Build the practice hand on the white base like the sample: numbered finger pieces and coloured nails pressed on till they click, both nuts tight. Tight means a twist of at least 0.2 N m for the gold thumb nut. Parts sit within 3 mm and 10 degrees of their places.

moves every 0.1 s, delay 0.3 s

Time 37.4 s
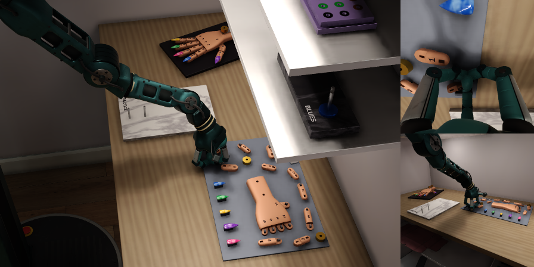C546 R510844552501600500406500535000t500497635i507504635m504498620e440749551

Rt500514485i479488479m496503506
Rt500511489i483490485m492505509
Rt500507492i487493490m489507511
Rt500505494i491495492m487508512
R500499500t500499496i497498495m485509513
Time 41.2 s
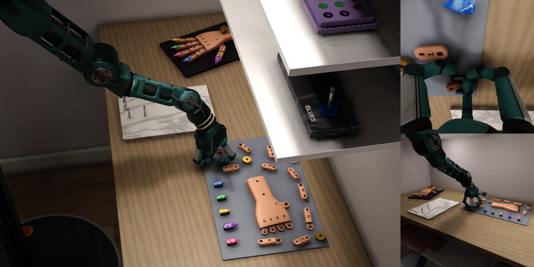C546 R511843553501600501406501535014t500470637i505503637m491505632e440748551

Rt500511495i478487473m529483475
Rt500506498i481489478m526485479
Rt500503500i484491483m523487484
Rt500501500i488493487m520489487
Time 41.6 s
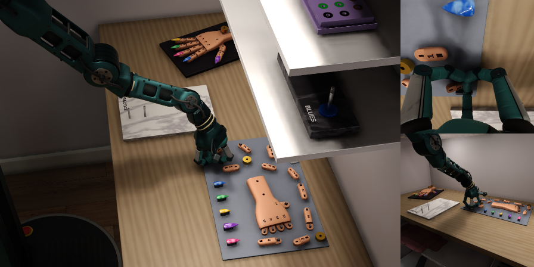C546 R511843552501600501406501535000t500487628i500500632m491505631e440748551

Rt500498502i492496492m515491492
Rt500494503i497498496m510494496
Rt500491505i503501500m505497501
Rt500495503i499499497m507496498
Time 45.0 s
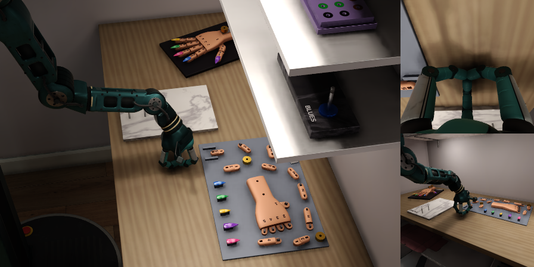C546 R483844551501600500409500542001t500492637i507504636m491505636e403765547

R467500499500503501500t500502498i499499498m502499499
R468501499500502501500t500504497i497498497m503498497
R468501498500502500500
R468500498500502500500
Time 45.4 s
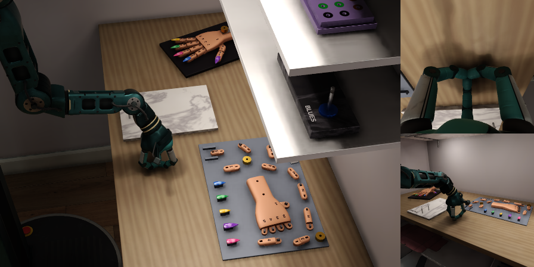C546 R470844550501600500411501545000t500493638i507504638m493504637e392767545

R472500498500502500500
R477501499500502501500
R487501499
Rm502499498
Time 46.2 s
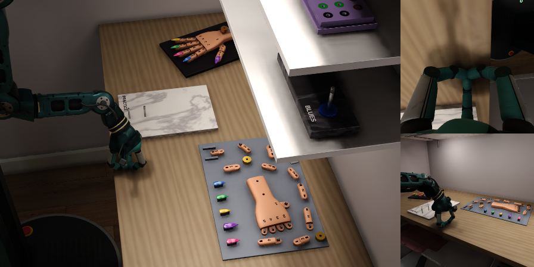C546 R449845550500600500413500549000t500493637i507504637m493504636e374766540

hold
hold
hold
hold
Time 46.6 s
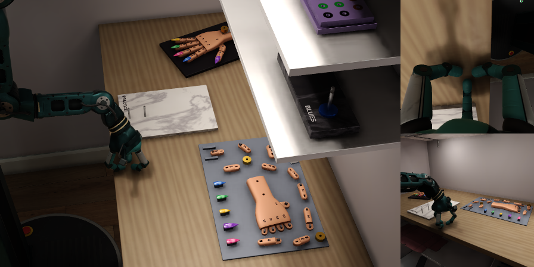C546 R449845550500600500413500549026t500478637i519511636m483510636e374766539

Ri499500500
hold
Rt500501500
hold
R500499500
R500494500
R500488500
R500485500
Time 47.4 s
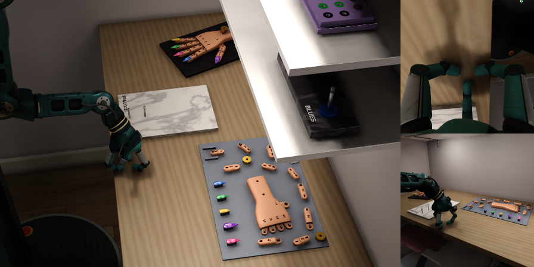C546 R450844550500600500413500549028t500478636i520511637m481511636e374766539

R501484501t500497500i502501500m497502500
R502481501t500491500i507504500m492505500
R508477502501500499500t500488504i512507505m488507506
R525480505502500497500t500486510i515509512m485509513
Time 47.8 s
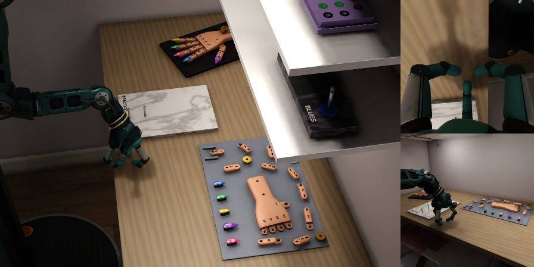C546 R450838550500600500413500549029t500478636i520512637m481511636e373765539

R542485508503501495500t500488514i512507514m488507514
R552492510503501494500t500492510i507504509
R556498511503500494500
R556500511504500494500
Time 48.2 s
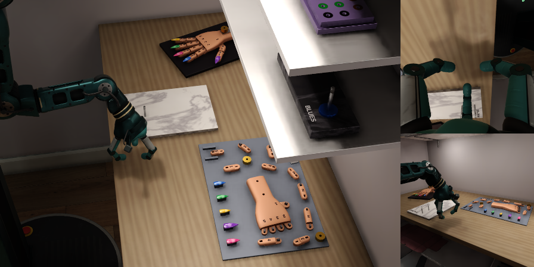C546 R460830552505600503413503550064t500462646i535520647m465520648e379766541

R556499511504501493500
R555499511504501493500t500498500
R555500511504501493500
R554500510504501493500
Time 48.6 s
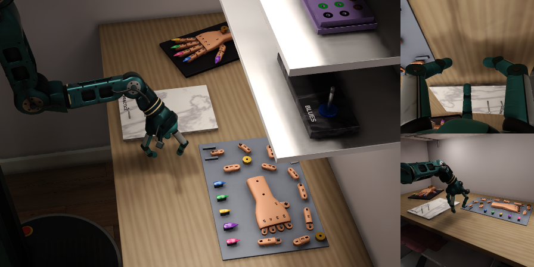C546 R485829556514599508414508551069t500458651i538522651m462522651e398766546

R551500510503500493500
R541499509503500494500
R529499506502500496500
R515499503
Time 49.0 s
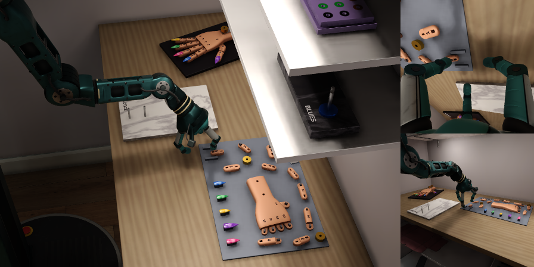C546 R509829561523596513416513552070t500457651i538522651m462522651e417761550

hold
hold
hold
hold
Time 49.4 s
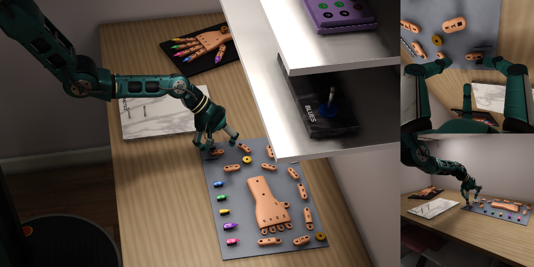C546 R517829563527595515416515552070t500457651i538522651m462522651e425758551

hold
R500504500501501499500
R500507500
R500508500500500500500
R501508499
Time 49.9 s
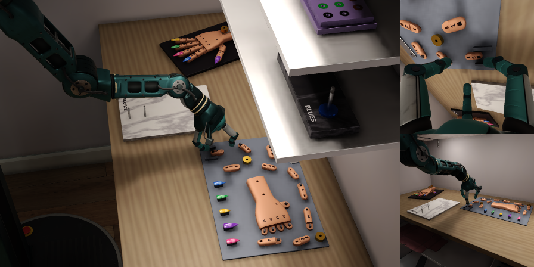C546 R517829563527595515416516552070t500457651i538522651m462522651e425758551

R501508500
R500508500
R500508500
R501507500
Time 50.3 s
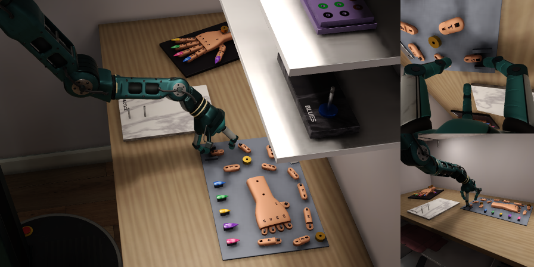C546 R517833562527595515416516553070t500457651i538522651m462522651e426757551

R504504501
R507501502500501500500
R509500502
R509500502
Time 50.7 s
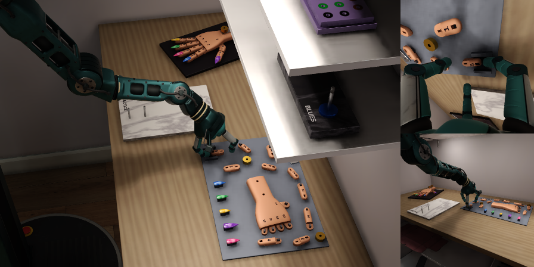C546 R517836562527595515416516553070t500457651i538522651m462522651e429755552

R509500502
R508499502
R505494501
R501490500
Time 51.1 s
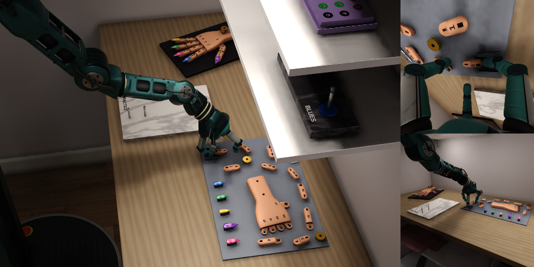C546 R521836563527595515417516553070t500457651i538522651m462522651e435752553

R498488500
R497489499t500503496i497498496m502499496
R495494497499498502500t500507491i493496489m507496489
R493501494497497505500t500512486i490494486m510494485
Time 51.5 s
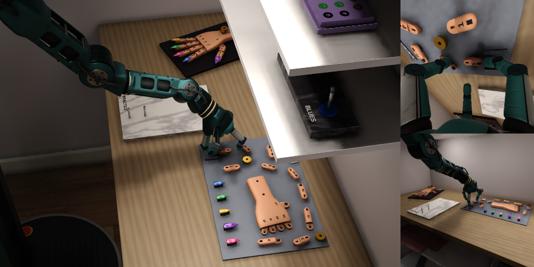C546 R523833564528595515417516553070t500457651i538522651m462522651e434753553

R492504493496496506500t500512489i491495489m510494489
R492505492496496506500i491495495m509495495
R492505492496497505500i492495499m508495499
R491505493496497505500t500502500i496497500m505497500
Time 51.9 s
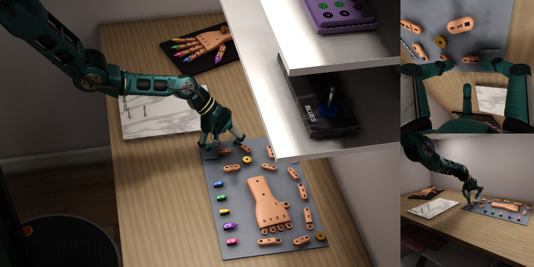C546 R520832562523597513415513550050t500467640i528516639m471516639e432754552

R491505493496496506500t500502500i497498500m503498500
R492505492496496506500t500505500
R492504492496497506500t500503498i492495496m508495496
R491505492496497506500t500502500i499500500m501500500
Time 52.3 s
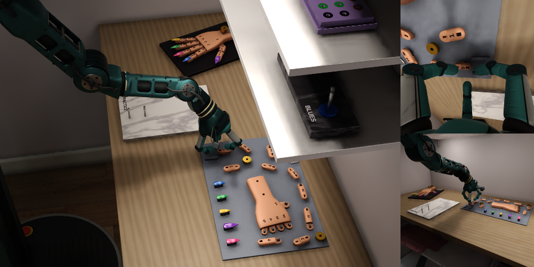C546 R517834559515598509412510546034t500472637i521512637m479512637e432754551

R492505493496496506500t500503499i496498498m504498498
R492504493497497505500t500502501i503502502m497502502
R495502496498498503500
Rm497502501
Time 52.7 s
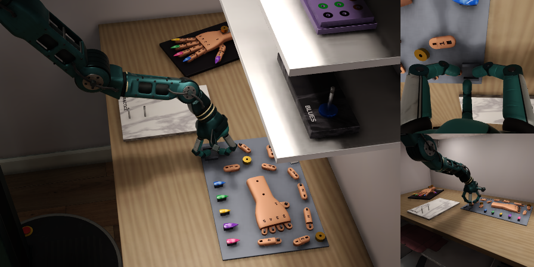C546 R512836555505600503408503540025t500476636i517510635m484509635e434753551

R500500500
hold
hold
R500502500
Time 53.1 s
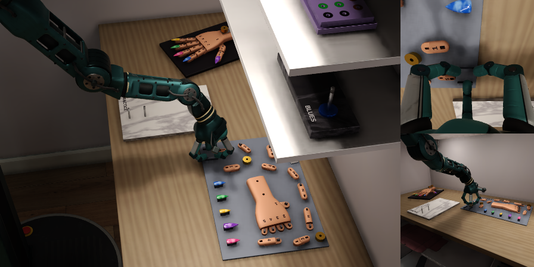C546 R510837554501600500407501537028t500478636i519511637m481511636e434753551

R500508500e501508500
R500514500e500516500
R500515500e499518500
R501510501e500511500
hold
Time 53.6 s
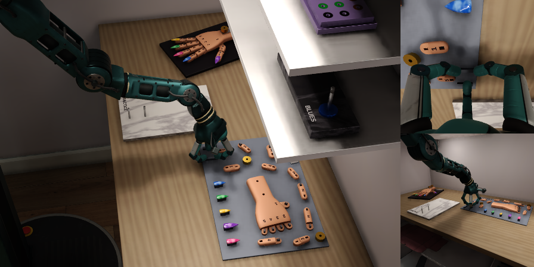C546 R510840553501600500407501537028t500478636i519511637m481511636e434756551

R500500500
hold
hold
hold
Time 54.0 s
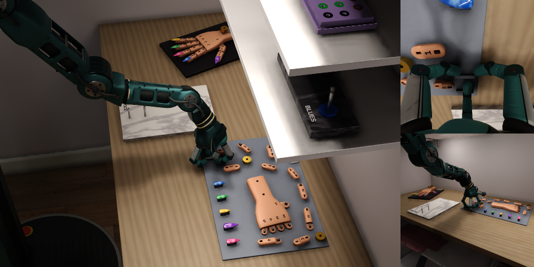C546 R511843554501600500407501537028t500478636i519511637m481511636e434759551

R503501501500500501500
R505502501
R504502501
hold
R500502500
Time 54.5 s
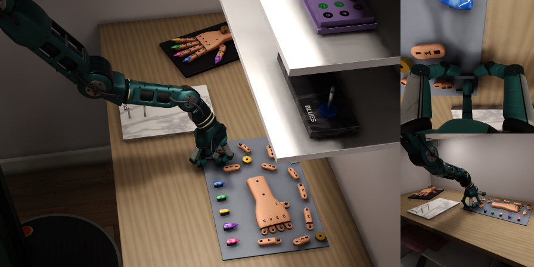C546 R511843554500600500407500537028t500478636i519511637m481511636e435758551

Rm500500501
hold
hold
Rt500505500i495497500m504498500
hold
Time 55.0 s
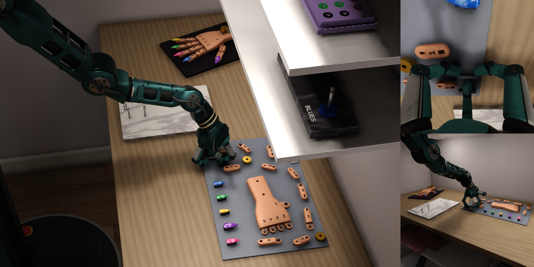C546 R512843554500600501407500537028t500478637i519511637m481511636e437756551

Rt500505500m504498500
Rt500504500i495497500m504498500
Rt500504500i495497500m504498501
Rt500504500i495497500m504498501
Rt500504500i495497499m499500500
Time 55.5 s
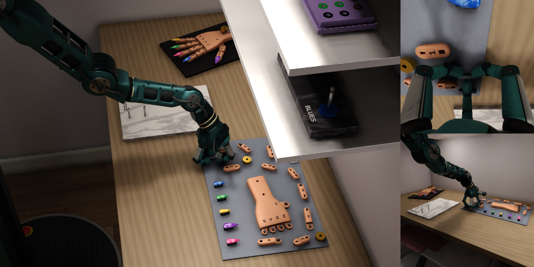C546 R512844554500600501407500537017t500484636i514508637m485509636e438756551

Rt500499500i495497500
Ri495497499
Ri495497499
R501502502t500501500i496498499
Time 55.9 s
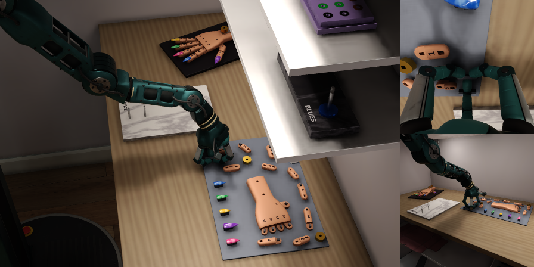C546 R512844554500600500407500537011t500487637i510506637m486508637e437756551

R501502502t500510494i487493489m512493491
R501501502t500518486i478487477m523487480
R501501502500500500500t500521481i472484465m528484470
Rt500518484i473484467
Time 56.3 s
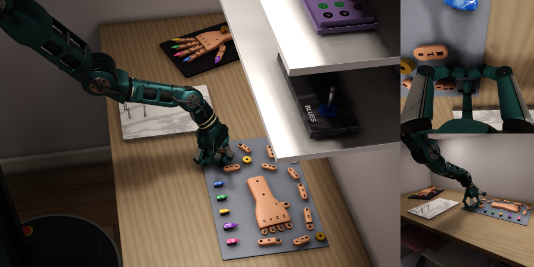C546 R511844553500600500407500537009t500488636i508505637m486508636e438756551

Rm529483470
Ri474485468
hold
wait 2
R497500503
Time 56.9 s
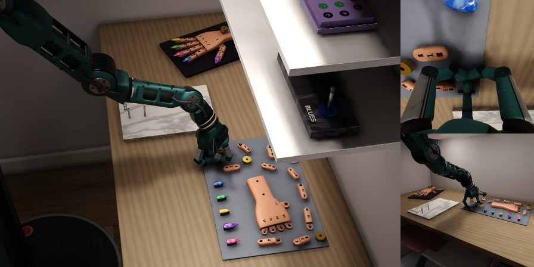C546 R511844553500600500407500537005t500493634i507504636m485509636e437756551

R492500503
R488501501500501500500i474486469m529483469
R485501500
R483500500t500516483i474486469
R484500500499501501500i474486469
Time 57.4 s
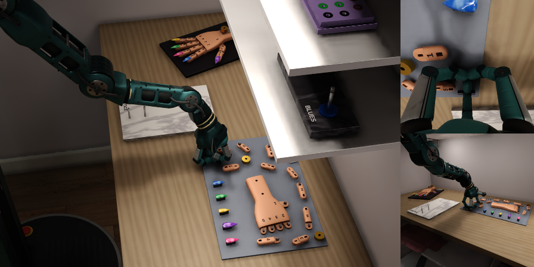C546 R510844554500600500407500538005t500493634i506504636m485509636e433759551

R491500500i474486469
R496500499i474486469m529482469
Ri474486469m529482469
R498500499500502500500i474486470m529482469
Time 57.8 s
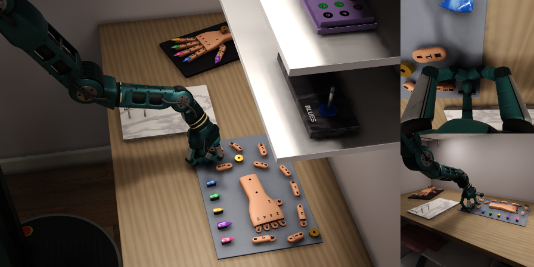C546 R505844554500600500407500538005t500493634i506504636m485509636e428762550

Ri474486470m529482469
Ri474486470m529482469
R497500499i474487470m529482469
R490500499i474487470m529482469
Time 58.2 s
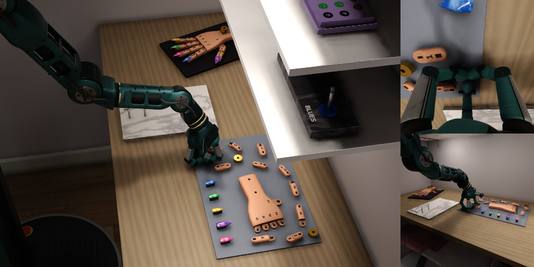C546 R505844554500600500407500538005t500493634i506504636m485509636e427763550

R481500498i474487470m529482468
R472500497500503501500i474487470m529482468
R467500496i474487470m529482468
R467500496499503500500i474485468m530483470
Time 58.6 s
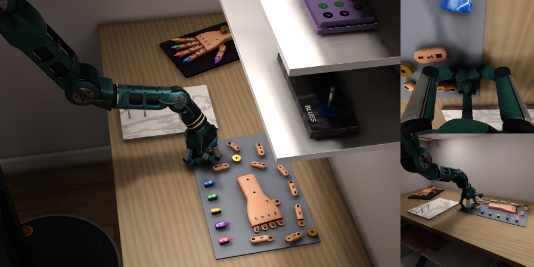C546 R502844553500600500408500538005t500493634i506504636m485509636e423765549

R468501497499504500500
R469501497
R468501496500503501500
R468501496500503501500
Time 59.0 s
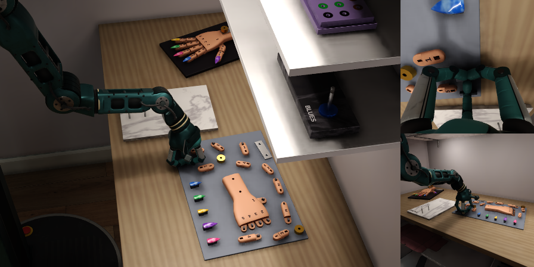C546 R489844552501600500409501541005t500493634i506503636m484509636e409770548

R478501497
R490500499499502501500m531482469
hold
Ri476486469
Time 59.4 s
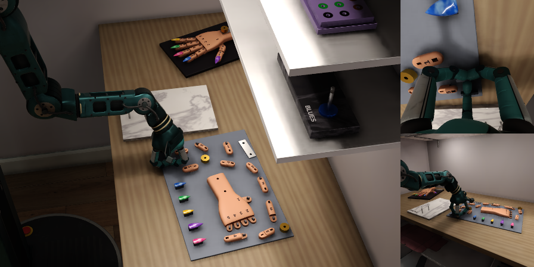C546 R478844551501600501409500542005t500493634i505503636m483510636e398772546

R500500500500500500500t500512486i479488475m528484474
Rt500508490i483490481m524486480
Rt500504493i488493486m520488485
Rt500501496i492496491m515491490
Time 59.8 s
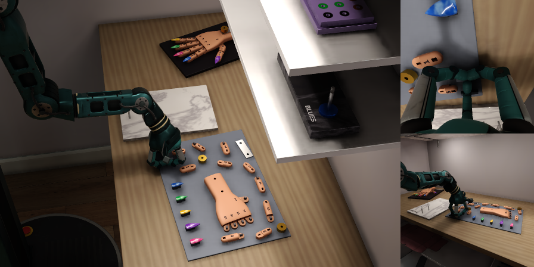C546 R477844551500600500410500543005t500493634i505503635m483510637e398772546

Rt500497499i497498496m510494494
Rt500494502i502501500m505497498
Ri503502500
Rt500498501i500500499m507496496
Rt500510492i487493487m519489485
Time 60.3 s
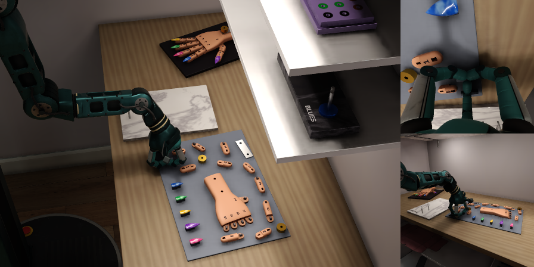C546 R477844551500600501409500542006t500491633i505503635m484509637e398772546

Rt500519484i478487475m528484472
Rt500519484i475486470m530483467
Rt500515488i475486472m530483469
Rt500511490i478488478m527485475
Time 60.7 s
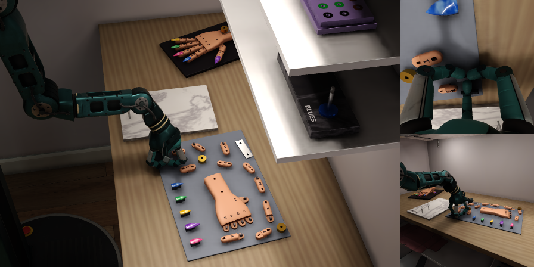C546 R477844551500600500410500543009t500489633i507504634m484509637e398772546

Rt500507492i482490483m523487480
Rt500504495i486492488m519489485
Rt500500498i491495493m514492490
Rt500497500i496497497m509495494
Rt500493503i501500501m504498498
hold
Rt500502499i493496495m512493492
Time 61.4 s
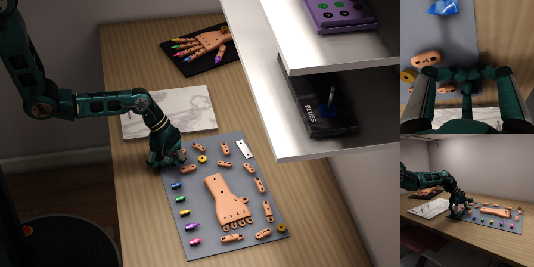C546 R478844551500600501409500542007t500492633i507504634m484509637e398772546

Rt500514489i483490483m523487480
Rt500521482i475485470m530483468
Rt500516486i475486471
Rt500512489i478487477m527484474
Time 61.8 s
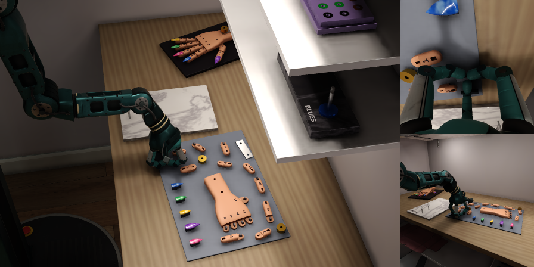C546 R478844551500600500410500543007t500492632i507504634m484509637e398772546

Rt500508491i481489482m524486479
Rt500505494i486492487m520489485
Rt500501497i490494492m515491489
Rt500497500i495497497m510494494
Rt500494502i500500501m505497497
Rm505497497
Rt500499500i497498497m509495495
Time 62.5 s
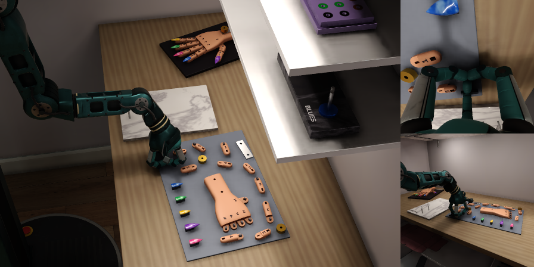C546 R478844551500600501409500542006t500492633i507504634m484509637e398772546

Rt500511492i485492486m520488484
Rt500519484i477487473m529483471
Rt500518485i475485470m531482467
Rt500514488i477487475m528484472
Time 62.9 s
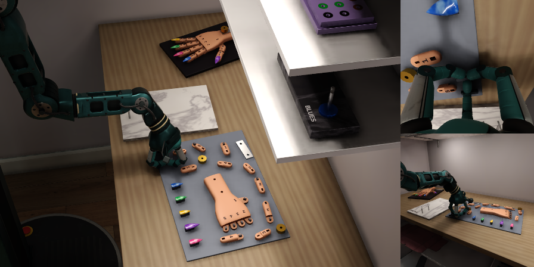C546 R478844551500600501410500543009t500488634i507504635m484509637e398772546

Rt500510491i480489481m525486478
Rt500506493i484491486m521488483
Rt500502496i489493491m517490488
Rt500499498i493496495m512493492
Rt500495501i499499499m507496496
Rt500495502i501500500m505497497
hold
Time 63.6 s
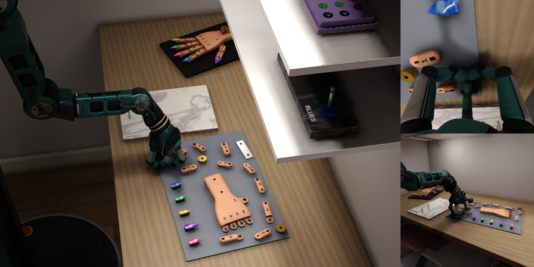C546 R478844551500600501409500542006t500493633i507504634m484509637e398772546

Rt500506496i490494492m515492489
Rt500515488i480489480m525486477
Rt500520483i474485470m531482467
Rt500516487i475486472m530483469
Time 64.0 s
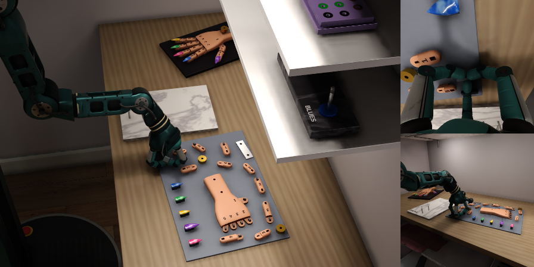C546 R478844551500600501410500543009t500489634i507504634m484509637e398772546

Rt500512490i478488478m527485475
Rt500508492i482490484m523487481
Rt500504495i486492489m519489486
Rt500500497i491495493m514492490
Rt500497500i496498497m509495494
Rt500494502i500500501m505497498
hold
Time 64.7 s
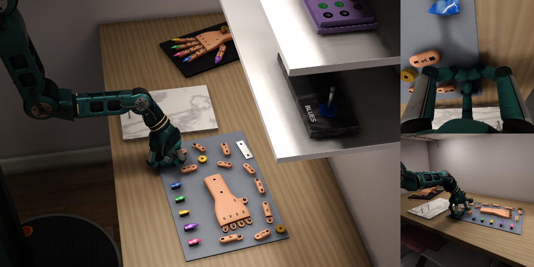C546 R478844551500600501409500542006t500493633i507504634m484509637e398772546

Rt500499500i497498498m509495495
Rt500511492i485492486m520488483
Rt500519484i477487473m529483470
Rt500518485i475485470m531482467
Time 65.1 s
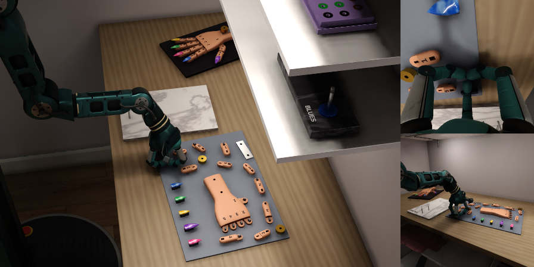C546 R478843551500600501410500543009t500488635i507504635m484509638e398772546

Rt500513489i478487476m528484473
Rt500509492i481489482m524486479
Rt500505494i485491487m520488484
Rt500502497i490494492m516491489
Rt500498499i494497496m511494493
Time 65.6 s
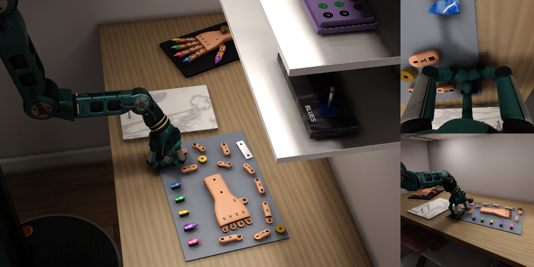C546 R478844551500600501409500542006t500493633i506504634m484509637e398772546

Rt500494502i499500500m506497497
Ri501500500m505497497
Rt500498501i498499499m507496496
Rt500510493i486492488m519489485
Rt500518485i477487475m528484472
Rt500518484i475485470m531482467
